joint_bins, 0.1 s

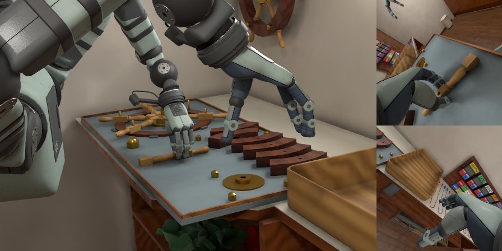R joints 171 65 45 96 83 -19 -68, 441 -411 240, 0 1 -100, 100 7 0, 81, tips 13 -10 103, 18 89 104, 3 90 105, -11 90 102. L joints 143 -8 -34 127 -67 -16 -76, 384 174 28, 0 1 -100, -26 97 1, 27, tips 12 -20 104, 20 -59 105, 5 -59 105, -8 -33 56. Torso joints 628. Base. Camera 267 -1051 438, 11 96 -27, 99 -14 -7

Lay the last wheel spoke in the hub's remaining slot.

128 128 128 128 128 128 128 255 128 128 128 128 128 128 128 128 128 128 128 128 128 128 128 128 128 128 128 58 128 128 128 128 128 128 128 128 128 128 128 128 128 128 128 128
